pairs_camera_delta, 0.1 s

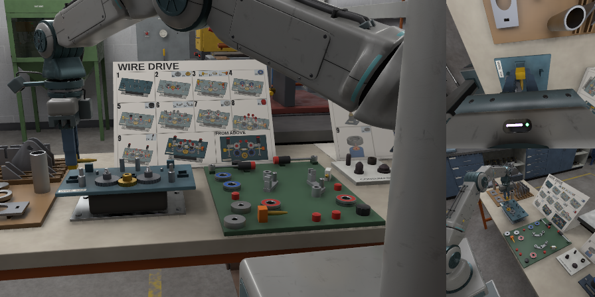R -295 17 876, 1 96 27, -14 -26 95, 19. Base. Camera 358, -1 -96 -27

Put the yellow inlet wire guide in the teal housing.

position x=-2 y=+5 z=+2 rotation rx=+0.0 ry=+0.1 rz=+0.3 grip=-9 | base forward=+0 left=+0 turn_left=+0.0
